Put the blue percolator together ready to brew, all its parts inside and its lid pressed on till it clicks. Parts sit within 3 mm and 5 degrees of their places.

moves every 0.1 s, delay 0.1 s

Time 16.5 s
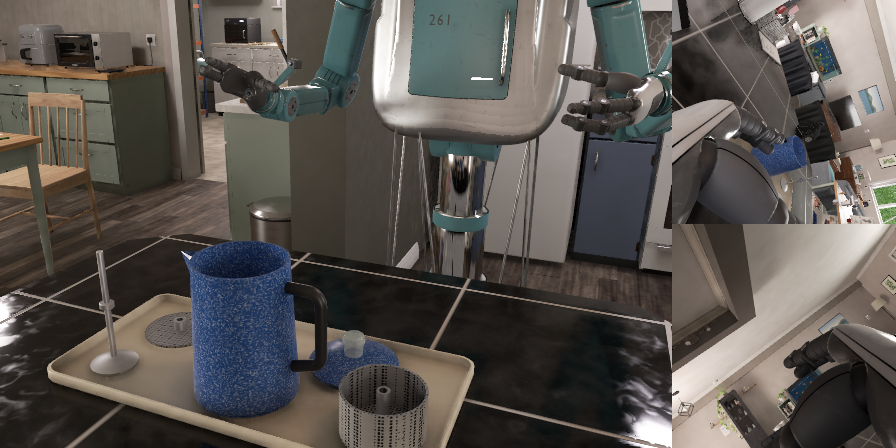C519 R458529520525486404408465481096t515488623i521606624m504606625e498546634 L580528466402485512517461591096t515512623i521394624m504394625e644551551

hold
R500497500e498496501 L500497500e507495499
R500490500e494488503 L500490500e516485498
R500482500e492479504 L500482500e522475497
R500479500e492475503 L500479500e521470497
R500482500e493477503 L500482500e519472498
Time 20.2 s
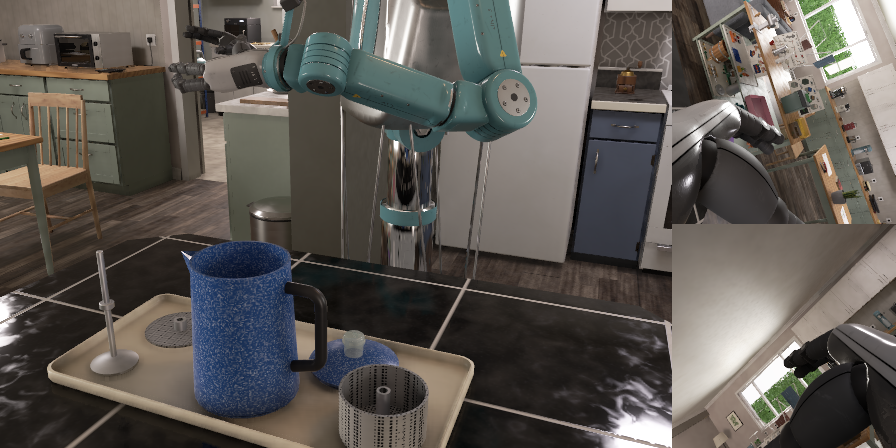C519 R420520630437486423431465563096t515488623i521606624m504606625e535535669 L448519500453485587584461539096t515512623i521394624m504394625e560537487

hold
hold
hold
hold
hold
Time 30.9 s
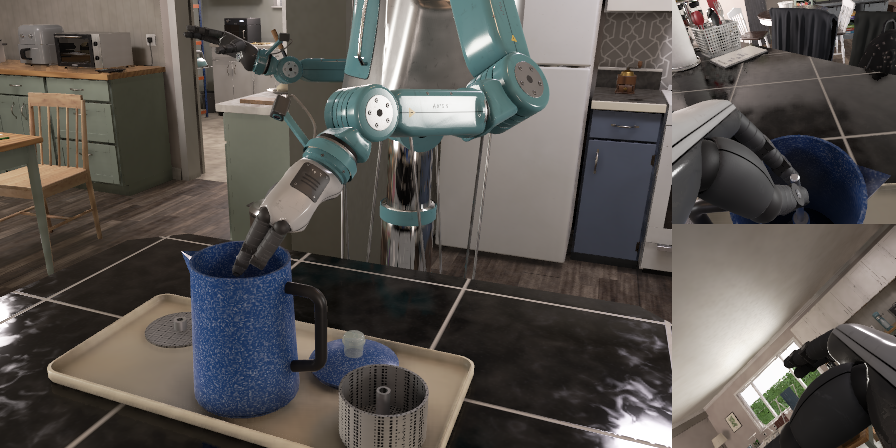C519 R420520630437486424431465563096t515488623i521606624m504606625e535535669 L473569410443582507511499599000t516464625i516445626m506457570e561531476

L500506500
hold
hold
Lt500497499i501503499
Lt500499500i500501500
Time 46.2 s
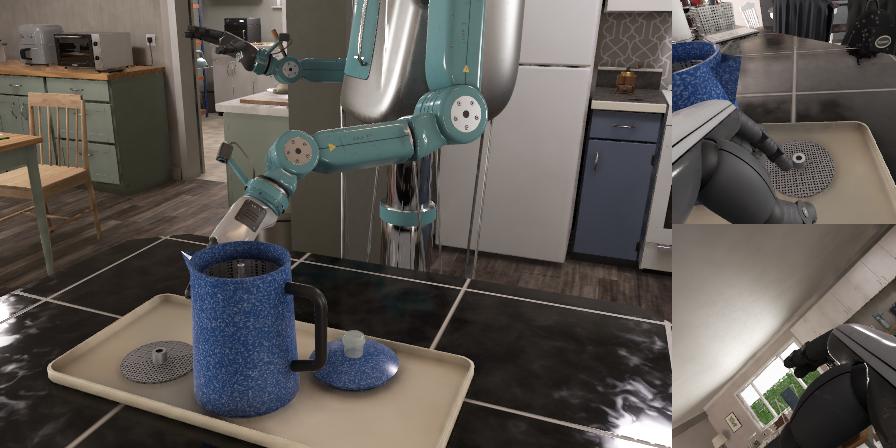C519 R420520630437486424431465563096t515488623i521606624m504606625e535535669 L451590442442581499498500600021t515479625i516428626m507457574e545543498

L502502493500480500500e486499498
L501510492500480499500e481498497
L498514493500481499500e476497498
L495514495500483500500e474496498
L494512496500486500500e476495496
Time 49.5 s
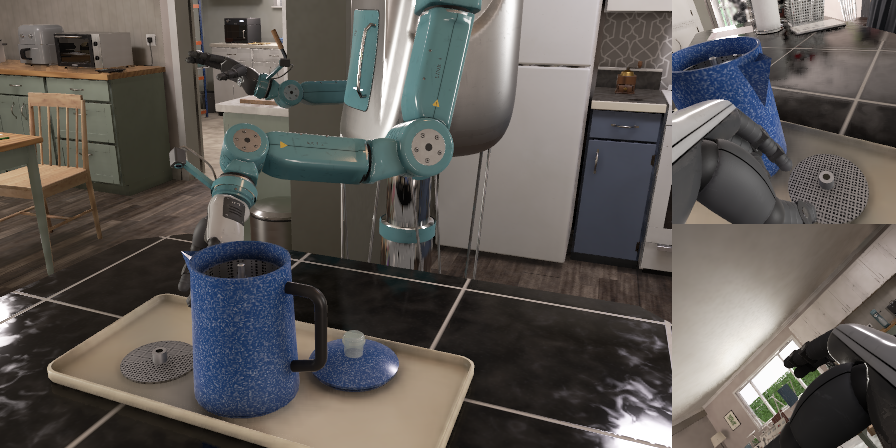C519 R420535630437486424431464563096t515488623i521606624m504606625e534549672 L449589437454585476459503591021t515479625i516428626m507457574e531555493

L499461498500515488500e499491477
L497462498501515488500e495488475
L495466496501515488500e492487475
L492477490501515488500
L488488484501515488500
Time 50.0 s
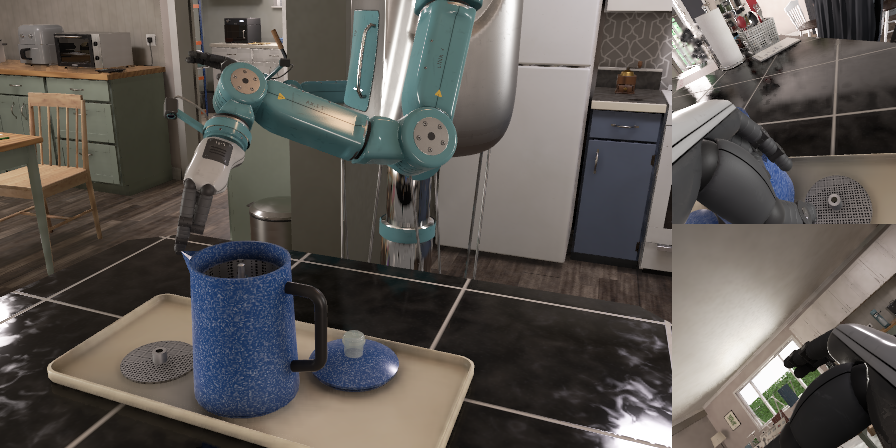C519 R420535630437486423431464563096t515488623i521606624m504606625e534549672 L449570436468594488487508599021t515479625i516428626m507457574e530550482

L483503478501515488500
L481516476501516488500
L485526480501516489500
L490531486500515489500
L493532492500515489500
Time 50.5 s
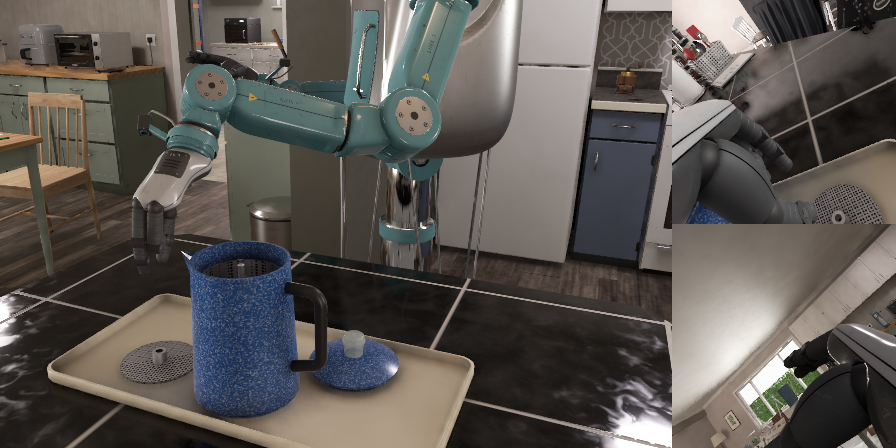C519 R420535630437486424431465563096t515488623i521606624m504606625e534549672 L442576426487599496516506599021t515479625i516428626m507457574e523542473

L495531495500515489500
L497528497500513490500
L499525499500511492500
L499519500500508494500
L500514500500506496500
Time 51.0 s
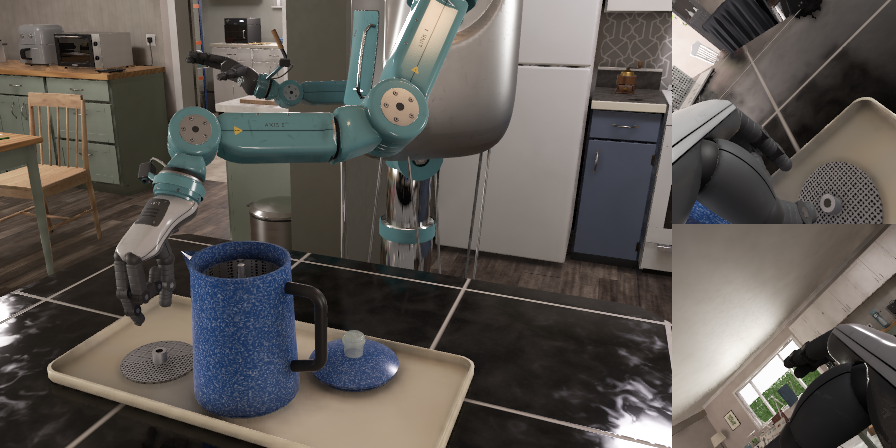C519 R420535630437486424431465563096t515488623i521606624m504606625e534549672 L441591424504600497539501592021t515479625i516428626m507457574e518539472

L499507500
hold
hold
hold
L501506500t500496499i500504499
L501513500t500491498i500509498m500500499
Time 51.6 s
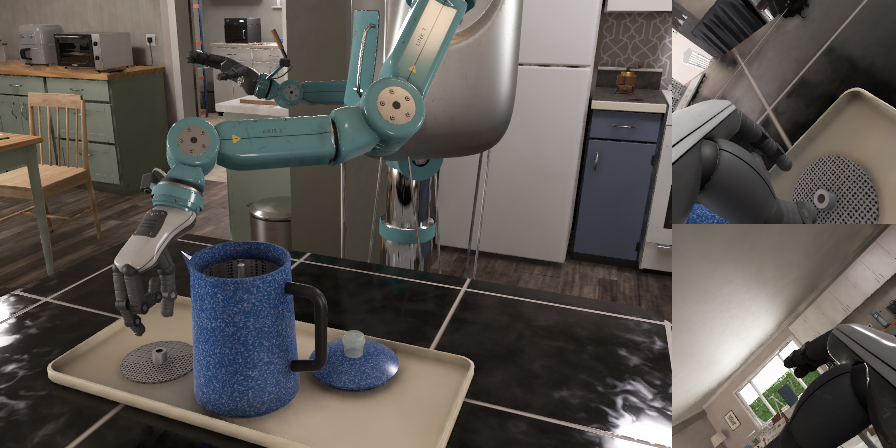C519 R420535630437486424431465563096t515488623i521606624m504606625e534549672 L440593424507600497542500591021t515478625i516428626m507457574e517539472

L502519500t500496499i500503499m500499500
L501519500t500492499i500507499m500500498
L501518500t500503501i500497501m500500501
L501515499
L501513500
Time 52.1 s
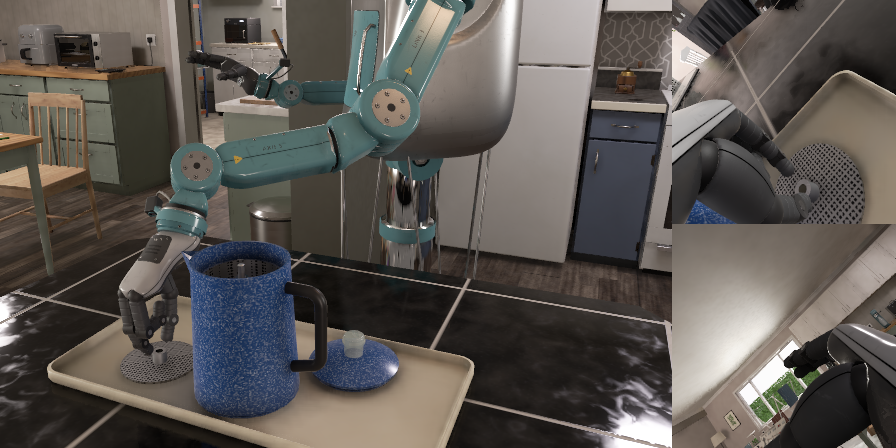C519 R420535630437486424431464563096t515488623i521606624m504606625e534549672 L441603424507600497542500591012t515472624i516434625m507457573e515539474

L501509500
L500505500
hold
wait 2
Lt500495500i500504500
hold
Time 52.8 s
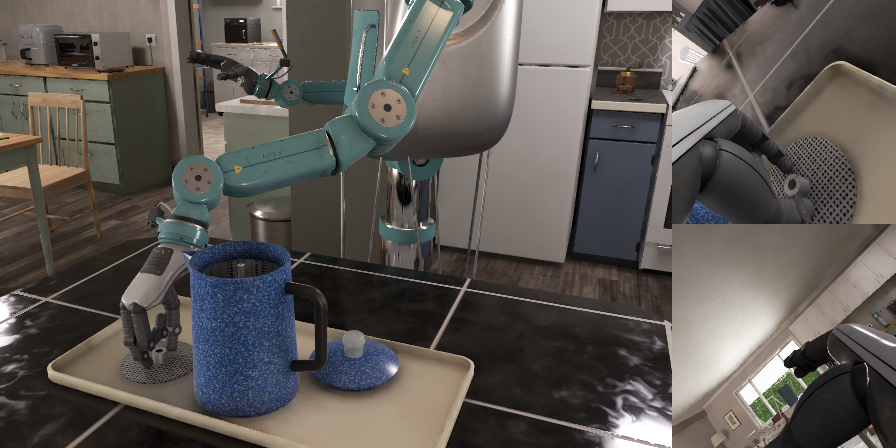C519 R420535630437486424431465563096t515488623i521606624m504606625e534549672 L441606424506600497542500591016t515475624i516431625m507457574e514540475

Lt500495500i500505500
Lt500496500i500505500
L501500500t500497500i500505500
Lt500497500i500505500
Lt500496500
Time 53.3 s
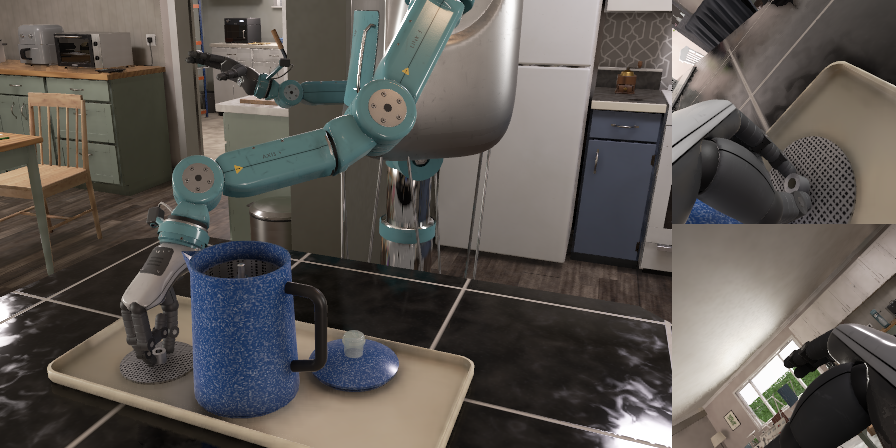C519 R420535630437486424431465563096t515488623i521606624m504606625e534549672 L441606424506600497542500591007t516469624i516438626m507457574e514540475

Lt500497499i500503499
Lt500493498i501507498m500500497
Li501508497
L499496500t500492498i501509498m500500497
L498488501m500500497
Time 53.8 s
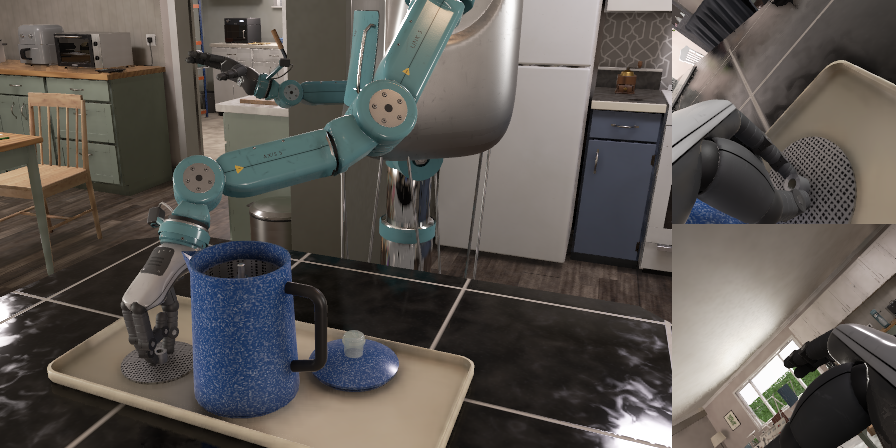C519 R420535630437486424431464563096t515488623i521606624m504606625e534549672 L442606423507600497542500591004t515468624i516440625m507457572e514540475

L497477501i501508498m500500497
L497468502501501500500m500500497
L496459502e505493489
L495452501500502500500m500500497
L494449502500503500500
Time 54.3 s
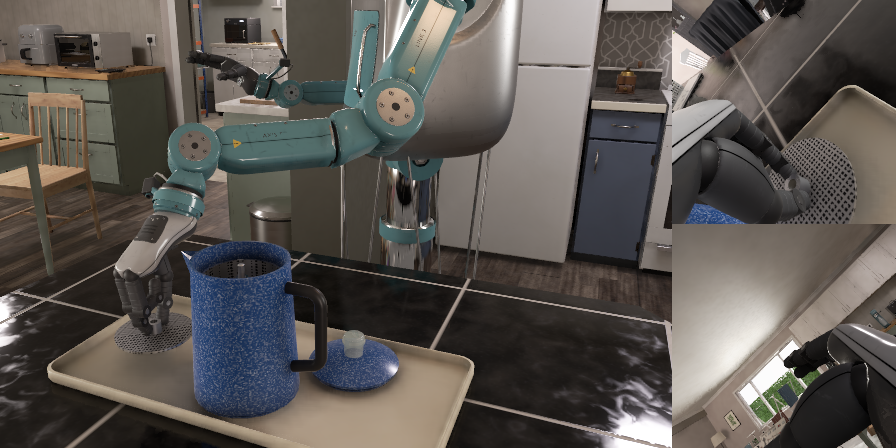C519 R420535630437486424431465563096t515488623i521606624m504606625e534549672 L440593424506600497543500590004t515468624i516440626m507456568e517539472

L494448502500503499500m500500497
L497448501500503499500
L503448499500504500500m500499498
L513455494501504500500
L524466489501504500500
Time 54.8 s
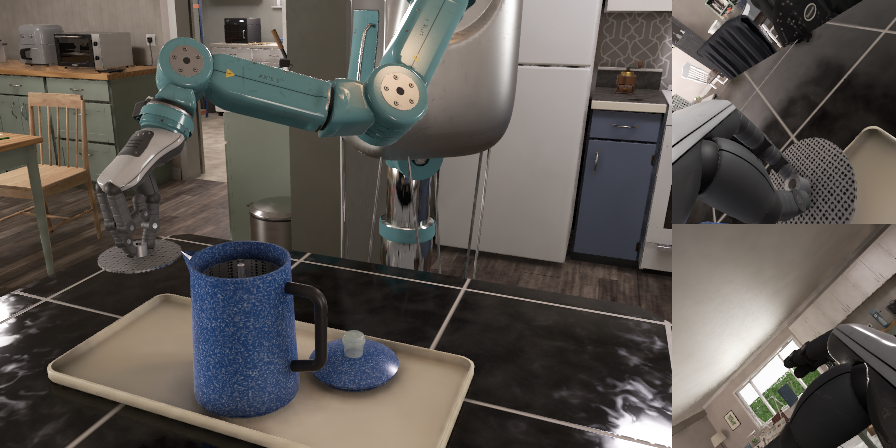C519 R420535630437486424431465563096t515488623i521606624m504606625e534549672 L439566425506600496548500588004t515468624i516440626m507456564e517533467

L533481485500503500500
L538493483500503499500
L539501482500503499500
L539505482501503500500e541497489
L537506483501502500500
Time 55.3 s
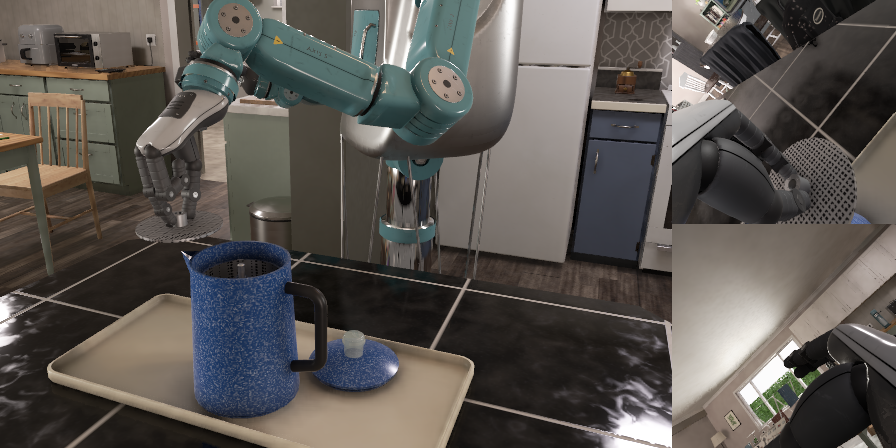C519 R420535630437486423431464563096t515488623i521606624m504606625e534549672 L455557417506600496554500584005t515468624i516440626m507455564e532531459

L533505484500502500500
L526504488
L519503492
L511502495
L505501498500500499500
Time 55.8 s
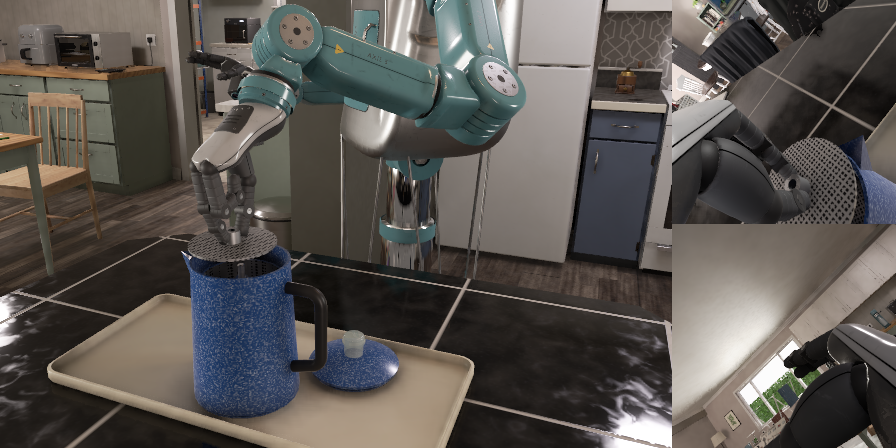C519 R420535630437486423431464563096t515488623i521606624m504606625e534549672 L470559411506600496556500583005t515468624i516440626m507455564e547530457

hold
hold
L499500500
L500501500
L500505500500500501500
L500510501499500502500
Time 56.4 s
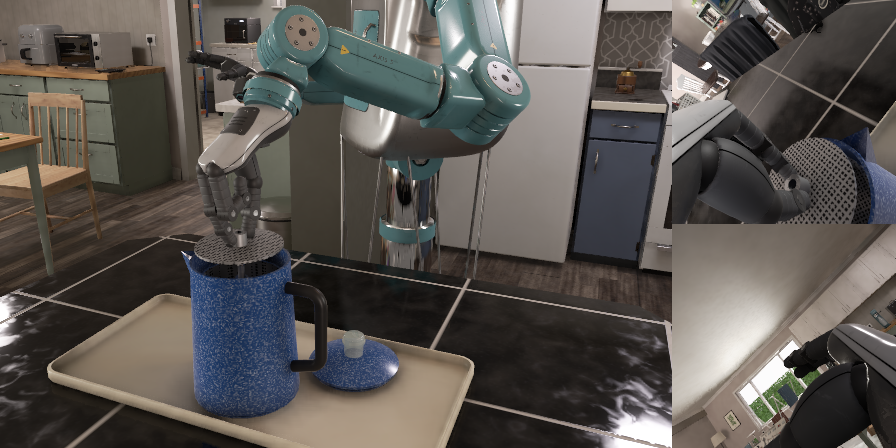C519 R420535630437486424431464563096t515488623i521606624m504606625e534549672 L472559410506600496556500583005t515468624i516440626m507455564e548530457

L500512501
L500510500
L500509500
L500507500
L500506500
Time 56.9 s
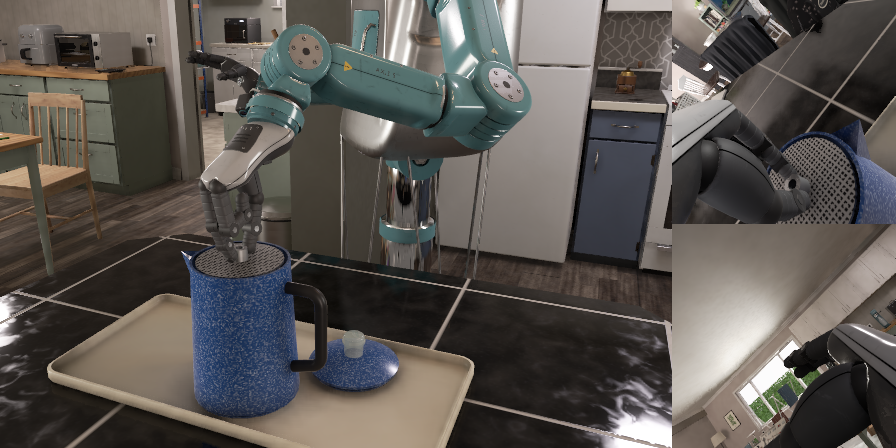C519 R420535630437486424431465563096t515488623i521606624m504606625e534549672 L471564410505600495556501583005t515468624i516440626m507455564e549532459

L500506500
L500507500
L500507500
L500505500
hold
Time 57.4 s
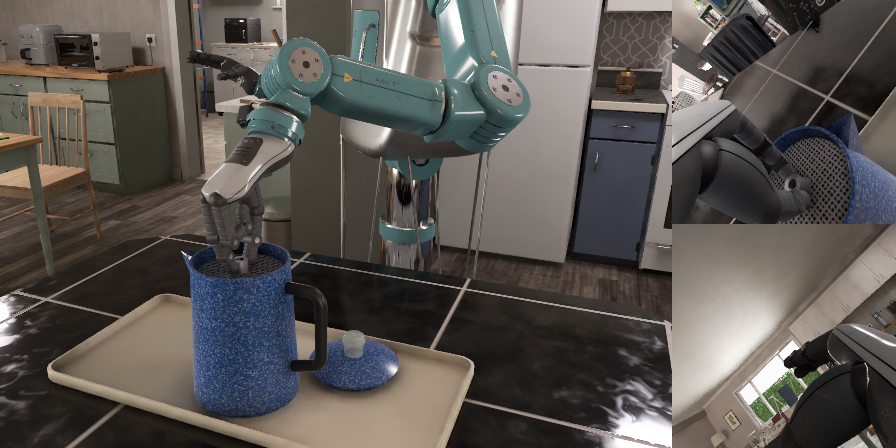C519 R420535630437486424431465563096t515488623i521606624m504606625e534549672 L471568410505600495556501583005t515468624i516440626m507455564e550534460

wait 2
Lt500496499i501504499
Lt500501500i500501500
Li500499500
Lt500502500i500498500
Lt500502500i500498500
Lt500503500i499497500
Lt500507500i499491500m500500502
Lt500505500i500492500m500503504
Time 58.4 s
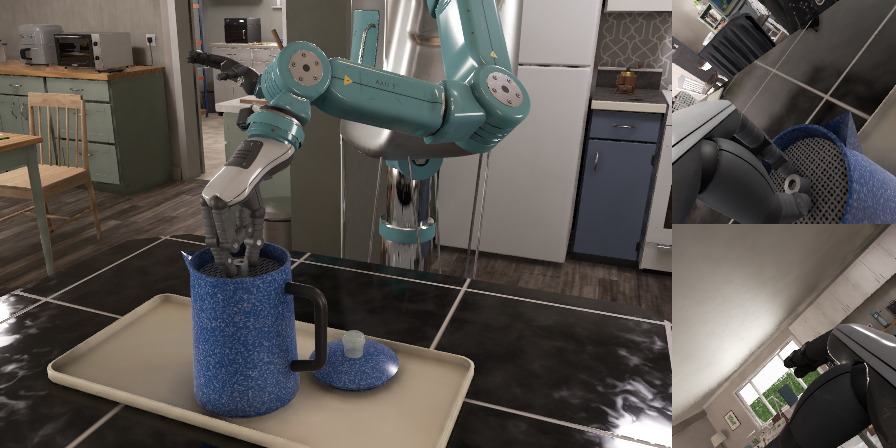C519 R420535630437486424431464563096t515488623i521606624m504606625e534549672 L471568410505600495556501583010t515471625i515437626m507455564e550534460

Lm499501507
Lm499500506
Lm500499506
Li500501499m500500502
L500495500m500500502
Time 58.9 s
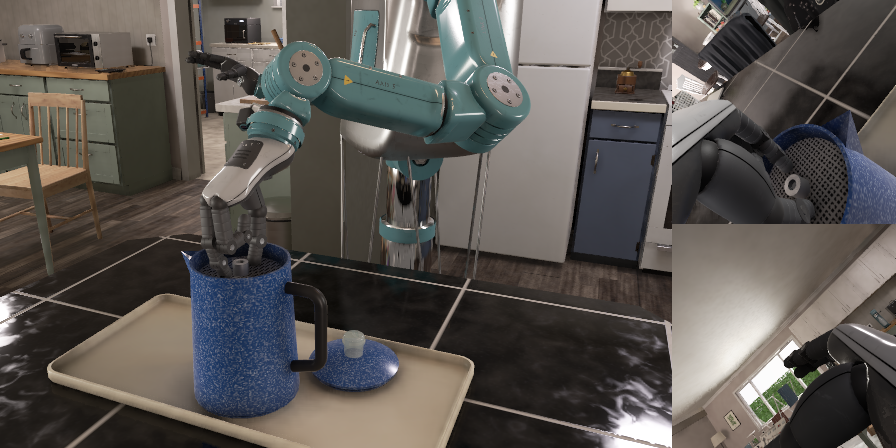C519 R420535630437486424431464563096t515488623i521606624m504606625e534549672 L471568410505600495556501583018t515476625i515429626m506457572e550534460

L501486500
L508481501501499503500m500500502
L520482503503497507500
L534491505505494510500
L544503506506492513500
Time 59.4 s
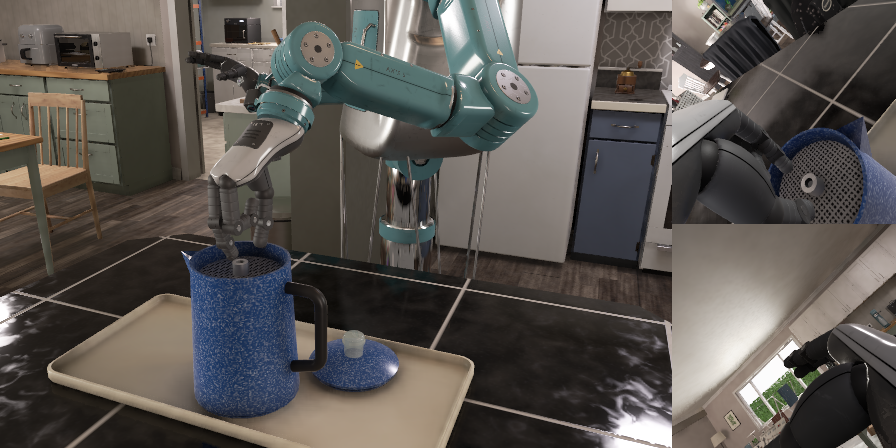C519 R420535630437486423431465563096t515488623i521606624m504606625e534549672 L475562411500600497555503584017t515476625i516430625m506457574e554533460

L550512507506491515500
L552515507506490516500
L549517507507490515500
L544519507507490515500
L538521506506490515500
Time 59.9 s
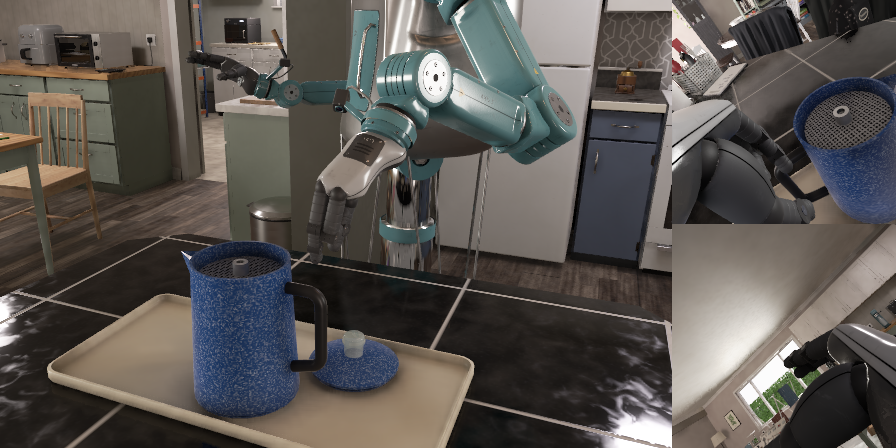C519 R420535630437486423431464563096t515488623i521606624m504606625e534549672 L498567415474596506539505592018t515476625i516430625m506457574e574543479

L531524505506491515500
L524527505506491514500
L518530504506492513500
L512532503505493512500
L507532502504493511500
